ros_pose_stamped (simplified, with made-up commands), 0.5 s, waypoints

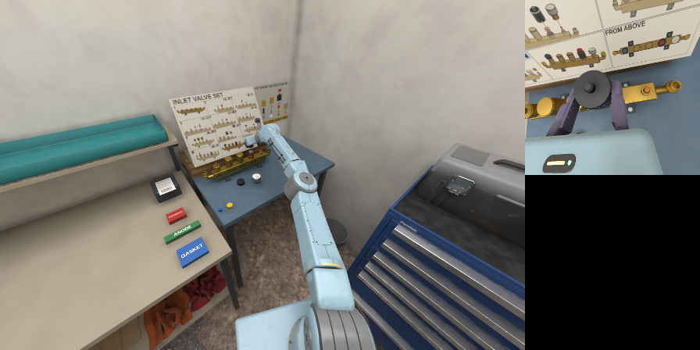R 922 12 995, 77 31 -56, 37 -93 0, 45. Head -13 38. Camera 24 165 1463, 76 -18 -62, -23 -97 0
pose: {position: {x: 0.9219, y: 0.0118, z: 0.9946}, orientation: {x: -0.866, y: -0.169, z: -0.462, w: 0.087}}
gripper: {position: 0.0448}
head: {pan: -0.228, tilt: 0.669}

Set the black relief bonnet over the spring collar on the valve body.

pose: {position: {x: 0.9284, y: 0.0038, z: 0.9639}, orientation: {x: -0.867, y: -0.170, z: -0.460, w: 0.089}}
gripper: {position: 0.0354}
head: {pan: -0.228, tilt: 0.666}
